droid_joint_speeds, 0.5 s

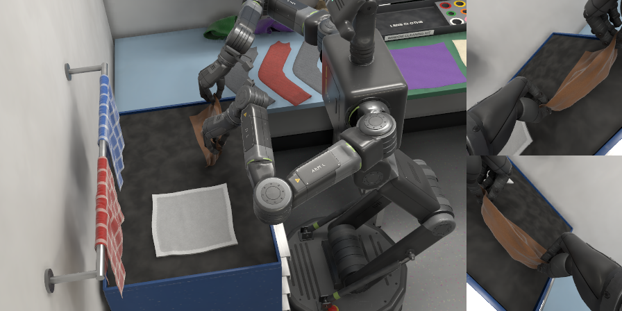R joints 91 61 -79 132 63 -76 59, 416 -178 1022, 3 1 -100, 97 25 3, 0, tips 13 36 126, 17 48 125, 3 47 125, -12 47 122, -27 49 109. L joints 83 27 -73 122 52 -94 72, 426 19 1021, 4 -1 -100, -96 26 -4, 0, tips 16 -39 125, 26 -50 126, 4 -47 126, -13 -47 122, -27 -49 110. Torso joints 295. Base. Camera 474 1300 2286, -5 -70 -72, -99 13 -6

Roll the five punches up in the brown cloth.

[0.04, 0.07, 0.06, 0.14, 0.01, -0.03, 0.06, 1.00, 0.000, 0.000, 0.000, 0.000, 0.000, 0.000, 0.000, 0.000, 0.000, 0.000, 0.000, 0.000, 0.000, 0.000, 0.000, 0.04, 0.00, 0.04, 0.15, 0.00, -0.10, 0.11, 1.00, 0.000, 0.000, 0.000, 0.000, 0.000, 0.000, 0.000, 0.000, 0.000, 0.000, 0.000, 0.000, 0.000, 0.000, 0.000, 0.000, 0.000, 0.000, 0.000]
